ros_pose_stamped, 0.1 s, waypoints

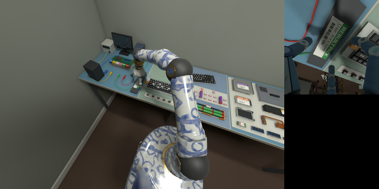R 496 389 45, -1 0 -100, -1 -100 0, 96, tips 0 -56 147, 49 28 147, -49 28 147. Camera 4 176 691, 49 19 -85, 36 -93 0
pose: {position: {x: 0.4965, y: 0.3893, z: 0.0446}, orientation: {x: -1.000, y: 0.003, z: 0.003, w: 0.002}}
gripper: {position: 0.0963}
thumb: {thumb_x: 0.0000, thumb_y: -0.0561, thumb_z: 0.1467}
index: {index_x: 0.0488, index_y: 0.0280, index_z: 0.1468}
middle: {middle_x: -0.0487, middle_y: 0.0280, middle_z: 0.1470}

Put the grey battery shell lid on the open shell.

pose: {position: {x: 0.5010, y: 0.3891, z: 0.0353}, orientation: {x: -1.000, y: 0.002, z: 0.003, w: 0.002}}
gripper: {position: 0.0966}
thumb: {thumb_x: 0.0000, thumb_y: -0.0559, thumb_z: 0.1467}
index: {index_x: 0.0491, index_y: 0.0281, index_z: 0.1468}
middle: {middle_x: -0.0490, middle_y: 0.0281, middle_z: 0.1470}
